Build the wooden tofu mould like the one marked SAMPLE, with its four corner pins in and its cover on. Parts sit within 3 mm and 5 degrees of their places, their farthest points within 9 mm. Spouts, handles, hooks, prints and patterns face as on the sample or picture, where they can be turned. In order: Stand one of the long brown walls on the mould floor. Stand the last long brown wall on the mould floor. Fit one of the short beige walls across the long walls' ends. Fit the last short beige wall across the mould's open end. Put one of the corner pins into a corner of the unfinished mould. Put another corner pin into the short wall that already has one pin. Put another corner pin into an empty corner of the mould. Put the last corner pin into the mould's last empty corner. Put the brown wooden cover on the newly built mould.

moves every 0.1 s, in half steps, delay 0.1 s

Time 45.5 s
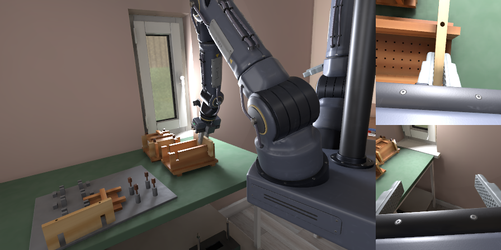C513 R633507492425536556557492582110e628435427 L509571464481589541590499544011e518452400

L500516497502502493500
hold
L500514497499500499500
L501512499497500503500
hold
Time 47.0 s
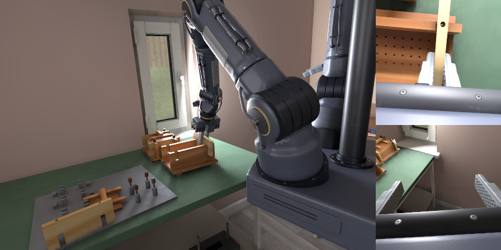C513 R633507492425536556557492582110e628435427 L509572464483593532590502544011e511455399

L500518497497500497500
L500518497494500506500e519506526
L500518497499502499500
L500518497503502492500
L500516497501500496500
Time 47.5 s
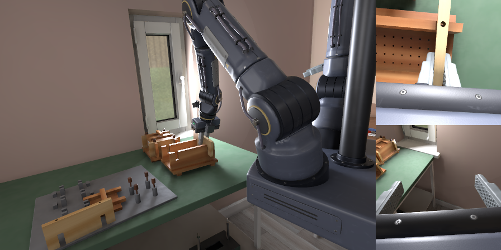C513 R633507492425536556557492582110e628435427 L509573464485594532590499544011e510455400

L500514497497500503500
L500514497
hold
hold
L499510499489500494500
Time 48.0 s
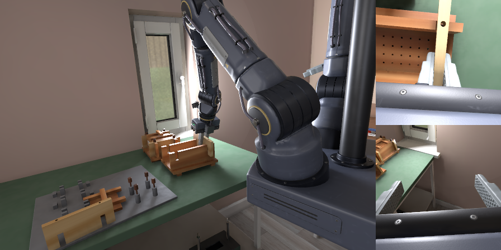C513 R633507492425536556557492582110e628435427 L509573464485594532590500544011e511455400

L499506499479500490500
L500504500482500490500
hold
L501508496497500494500
L501514496499500493500
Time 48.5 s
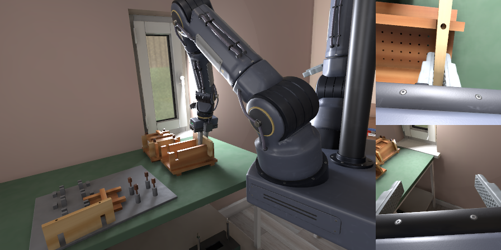C513 R633507492425536556557492582110e628435427 L509574464489597523590500544011e504459399

L501516496496500499500
L501518496493500507500
L501520496496500501500
L500520497502502493500
L500520497500502497500
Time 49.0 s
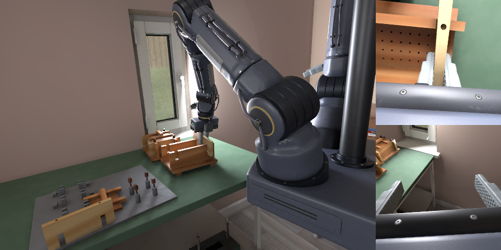C513 R633507492425536556557492582110e628435427 L509574464490597522590500544011e504460400

L500518497496500507500
hold
L501500499503500500500
hold
hold
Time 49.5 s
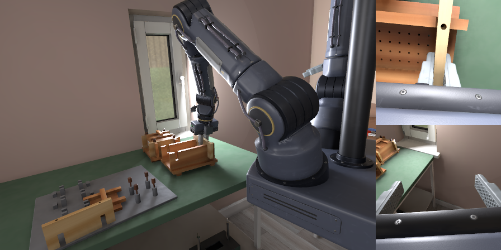C513 R633507492425536556557492582110e628435427 L509577464489597520590501544011e504460402

L500500500501500499500
hold
hold
L500510500
L500520500
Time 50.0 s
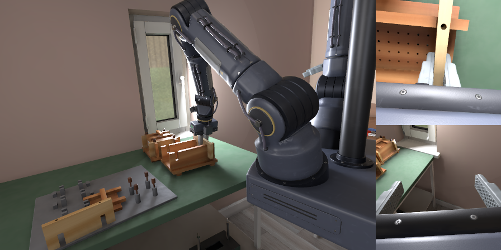C513 R633507492425536556557492582110e628435427 L509577464490597521590500544011e504461402

L500528497
L500532497
L500528494
hold
L500504497
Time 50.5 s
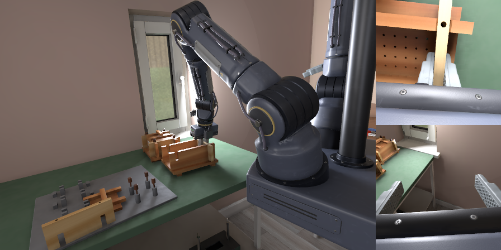C513 R633507492425536556557492582110e628435427 L509582464490597521590500544011e504463405

L500498500501500501500
hold
L500496500504500501500
hold
L500498500
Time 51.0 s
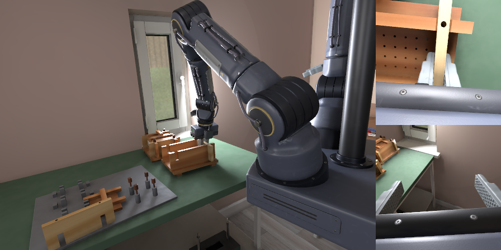C513 R633507492425536556557492582110e628435427 L509581464490597522590500544011e505462405

hold
L500500500500500500520
hold
hold
hold
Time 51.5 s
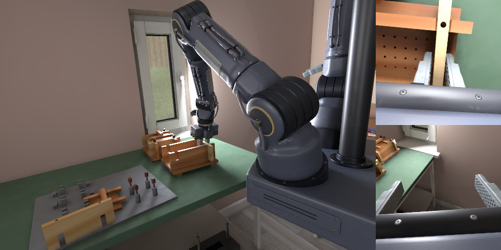C513 R633507492425536556557492582110e628435427 L509582464490597522590500544031e505463405

L500494497
L500474497
L500448497
L500418497
L497400497
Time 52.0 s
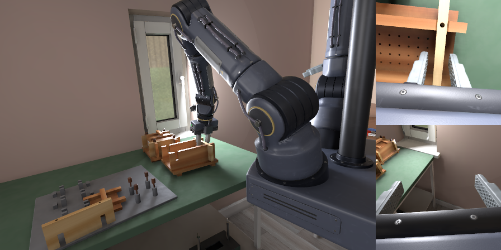C513 R633507492425536556557492582110e628435427 L509572464490597522590500544031e504458398

L489390491501496501500
L476394478503490503500
L455418462504480507500
L437450449505470511500
L426476443508464514500
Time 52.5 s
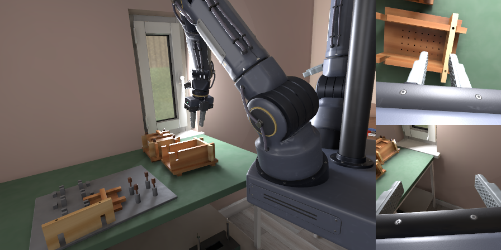C513 R633507492425536556557492582110e628435427 L500549458482596523583502555031e507448380

L426492446510464516500
L425502450510464519500
L427508453510464519500
L426510452510464519500e520490500
L427510451508464517500e517494506
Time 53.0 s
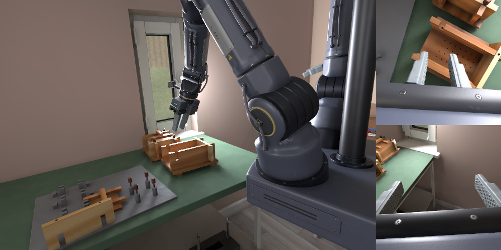C513 R633507492425536556557492582110e628435427 L481550445461589522561507579031e511444375

L430510448507464519500e508498509
L428510442507462519500e503502511
L430510436505462517500
L435510432504462516500
L435512424503460514500
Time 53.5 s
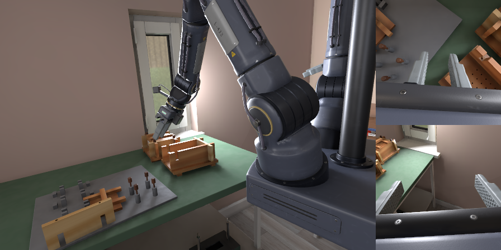C513 R633507492425536556557492582110e628435427 L463553430443581510530510595031e512444377

L438512418503460511500
L444512410503460509500
L448514406501460507500
L451514400501458504500
L452514396501458501500
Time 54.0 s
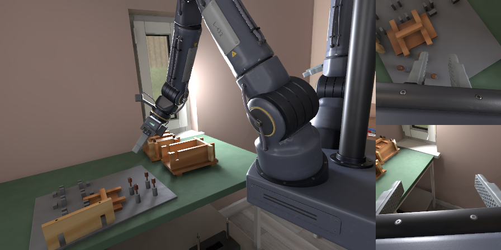C513 R633507492425536556557492582110e628435427 L448556408437577489494509599031e508446377

L457512395504458501500
L458512393506460500500
L460514392506460500500
L460514395506460500500
L458514396507460502500
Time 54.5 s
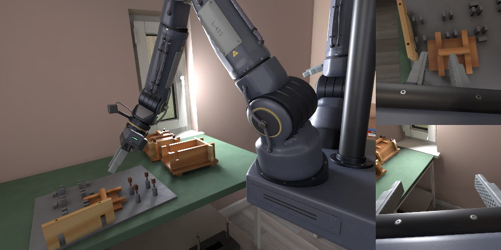C513 R633507492425536556557492582110e628435427 L436560381444578471459504591031e503448372

L455514399506462503500
L455518407506470503500
L456520423503480503500
L468522447
L484524471500498500500
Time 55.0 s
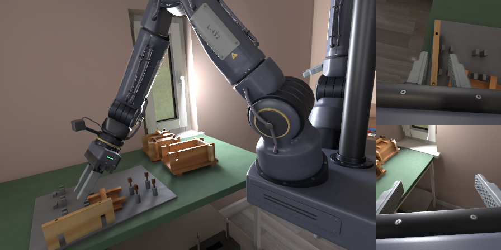C513 R633507492425536556557492582110e628435427 L425565360451578462439500580031e495453371

L495518489
hold
hold
hold
hold
L500512500
